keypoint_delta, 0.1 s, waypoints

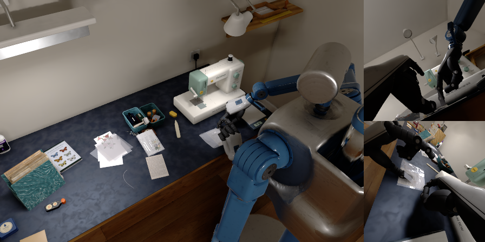R 341 1320 1313, -7 100 0, -99 -7 -13, 0, tips 46 110 134, 41 156 172, 8 57 91, -14 53 84, -31 54 77. L 281 1248 1203, -39 14 91, 6 99 -12, 67, tips 21 -6 176, 21 -127 178, 9 -62 105, -14 -58 93, -31 -56 85. Camera 1328, 2 70 71, 100 -3 0

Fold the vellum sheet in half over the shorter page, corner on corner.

R500502500503500502503500501t501500500i499497501m500500500r500500500l500500500 L489500515501496500501505499t500500500i500499500m500500500l500500500
